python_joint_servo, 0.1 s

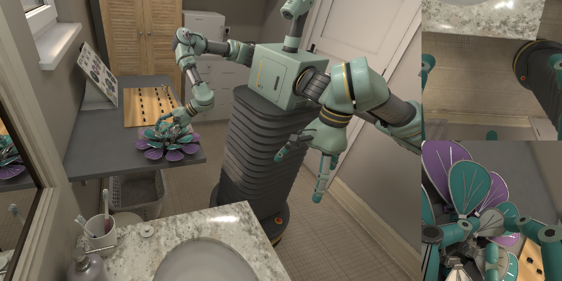R joints 104 10 -129 114 -163 100 -16, 563 -100 86, 70 -27 -66, 2 -92 40, 35, tips 0 -25 147, 22 13 146, -22 13 147. L joints 114 78 -87 104 -141 151 -101, 373 478 275, 0 0 -100, 40 -91 0, 142, tips 0 82 147, 71 -41 147, -71 -41 147. Torso joints 347. Base. Camera 819 707 645, -44 -69 -58, -87 48 9
right.servo_j([1.808, 0.178, -2.250, 1.982, -2.848, 1.748, -0.271])
right.gripper.move(0.035)
right.move_thumb(0.000, -0.025, 0.147)
right.move_index(0.022, 0.013, 0.146)
right.move_middle(-0.022, 0.013, 0.147)
left.servo_j([1.994, 1.369, -1.525, 1.819, -2.464, 2.641, -1.758])
left.gripper.move(0.142)
left.move_thumb(0.000, 0.082, 0.147)
left.move_index(0.071, -0.041, 0.147)
left.move_middle(-0.071, -0.041, 0.147)
torso.move(0.347)
base.move(0.000, 0.000, 0.000)

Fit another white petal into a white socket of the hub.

right.servo_j([1.897, 0.213, -2.232, 2.105, -2.818, 1.795, -0.266])
right.gripper.move(0.037)
right.move_index(0.021, 0.013, 0.147)
right.move_middle(-0.024, 0.014, 0.147)
left.servo_j([1.995, 1.370, -1.525, 1.820, -2.464, 2.641, -1.759])
